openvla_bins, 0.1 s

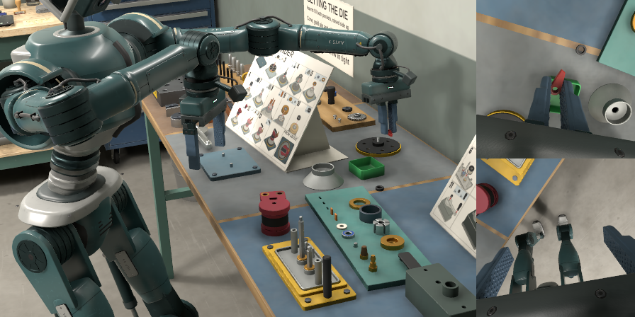R -60 -14 1507, 6 92 39, -38 38 -84, 110. L 373 -75 1899, 11 96 25, -94 19 -29, 13. Base. Camera 832, -6 -92 -39

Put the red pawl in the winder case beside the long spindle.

128 128 128 128 128 128 255 124 135 111 128 127 128 0 128 128 128
